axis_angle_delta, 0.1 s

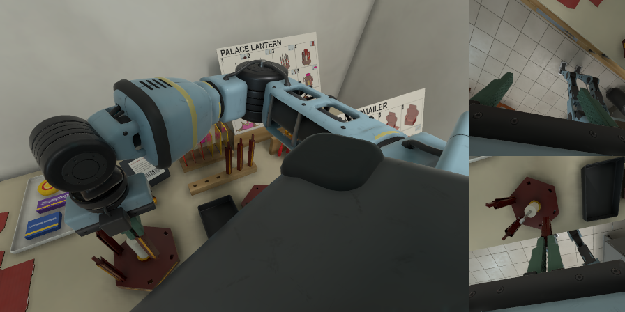R 382 -49 1007, 0 0 -100, -34 -94 0, 5. L 279 403 1147, 0 0 -100, 0 -100 0, 110. Base. Head -45 46. Camera 125 -56 1394, 49 -49 -72, -71 -71 0

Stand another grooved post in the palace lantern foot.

right position: -1.2 3.2 -0.7; rotation: 0.44 -0.02 -0.90 0.3; gripper: 0.0
left position: 0.0 0.0 0.0
base: 0.0 0.0 0.0
